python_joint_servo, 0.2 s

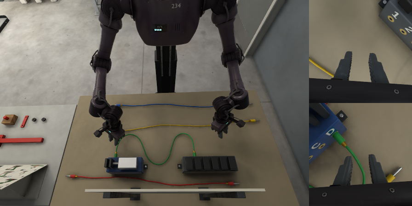R joints 15 27 -12 89 -65 -75 112, 534 -297 92, 30 -22 -93, -60 -80 0, 29. L joints 11 24 -9 95 -70 -81 120, 504 278 94, 29 23 -93, 65 -76 1, 29. Torso joints 892. Base. Camera 788 -27 922, -50 -5 -86, 0 100 -6
right.servo_j([0.268, 0.469, -0.206, 1.555, -1.129, -1.313, 1.960])
right.gripper.move(0.029)
left.servo_j([0.189, 0.411, -0.162, 1.657, -1.227, -1.411, 2.102])
left.gripper.move(0.029)
torso.move(0.892)
base.move(0.000, 0.000, 0.000)

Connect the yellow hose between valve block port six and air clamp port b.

right.servo_j([0.210, 0.379, -0.116, 1.589, -1.140, -1.467, 2.085])
left.servo_j([0.094, 0.348, 0.019, 1.685, -1.186, -1.528, 2.117])
